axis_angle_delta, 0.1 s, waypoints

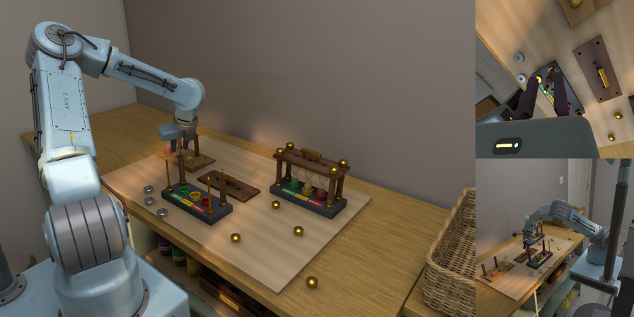R 497 257 161, 12 34 -93, 94 -34 0, 27. Base. Camera -135 -514 614, 67 59 -45, 65 -76 -1

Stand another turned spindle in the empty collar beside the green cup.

position: 4.7 5.8 0.0; rotation: -0.80 0.60 -0.05 1.2; gripper: 3.1
base: 0.0 0.0 0.0
